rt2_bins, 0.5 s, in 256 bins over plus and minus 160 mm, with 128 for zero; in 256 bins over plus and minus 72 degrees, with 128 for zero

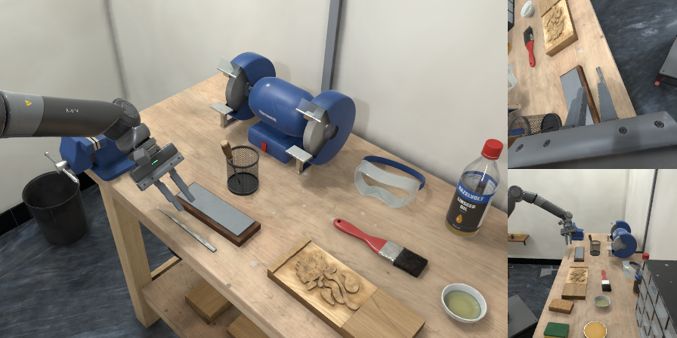R 541 -316 99, -41 -60 -69, -62 74 -27, 20. Camera -214 -467 847, 76 0 -66, 0 -100 0

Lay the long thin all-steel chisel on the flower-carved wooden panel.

0 122 123 88 141 148 138 208
